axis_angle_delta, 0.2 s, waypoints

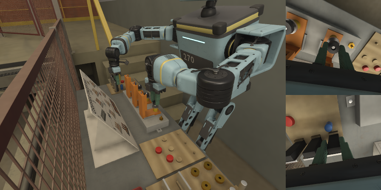R 482 -325 71, -1 0 -100, -1 100 0, 29. L 379 60 105, -1 1 -100, -17 99 1, 27. Base. Camera 683 643 546, -32 -79 -52, -92 40 -4

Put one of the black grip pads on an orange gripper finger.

right position: 0.0 0.0 0.0; gripper: 0.0
left position: 0.0 0.0 -0.6; gripper: 0.0
base: 0.0 0.0 0.0
